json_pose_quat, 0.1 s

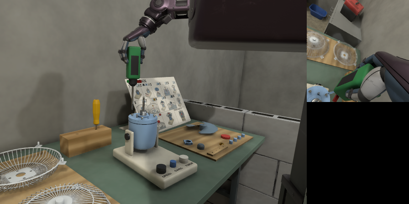R 323 -432 361, 0 -2 -100, 83 55 -1, 36, tips 12 14 105, 17 62 105, 3 62 105, -10 62 102, -24 58 92. Base. Camera 112 260 363, 19 -96 -20, -98 -20 4
{"arm": {"position": [0.323, -0.432, 0.361], "rotation": [0.003, 0.474, 0.881, -0.009], "gripper": 0.036, "thumb": [0.012, 0.014, 0.105], "index": [0.017, 0.062, 0.105], "middle": [0.003, 0.062, 0.105], "ring": [-0.010, 0.062, 0.102], "little": [-0.024, 0.058, 0.092]}, "base": [0.000, 0.000, 0.000]}

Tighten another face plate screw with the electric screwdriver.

{"arm": {"position": [0.324, -0.433, 0.355], "rotation": [0.004, 0.474, 0.881, -0.009], "gripper": 0.021, "thumb": [0.013, 0.048, 0.094], "index": [0.017, 0.043, 0.100], "middle": [0.003, 0.052, 0.102], "ring": [-0.010, 0.057, 0.101], "little": [-0.023, 0.058, 0.092]}}
